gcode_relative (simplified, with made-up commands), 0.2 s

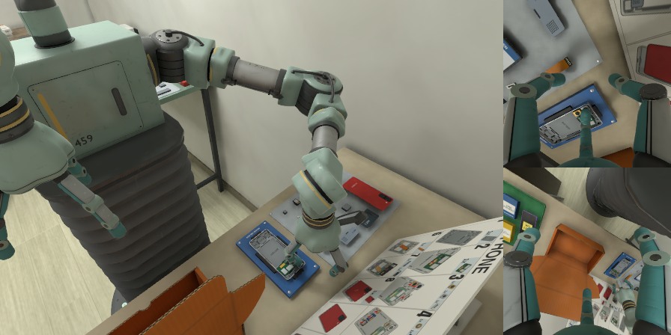R 311 -122 299, 0 0 -100, 0 100 0, 142, tips 0 -82 147, 71 41 147, -71 41 147. L 518 232 28, 6 8 -99, 100 -3 6, 72, tips 0 45 146, 39 -22 146, -35 -23 142. Base. Camera 684 -86 608, -57 48 -66, 67 75 -4

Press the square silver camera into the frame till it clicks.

T1 G91 G1 X0.7 Y0.6 Z-0.1
T2 G91 G1 X-0.9 Y-1.1 Z15.5 A0.0 B0.0 C0.0 S76.3
T2 M100 (middle) -2.0 1.2 1.2
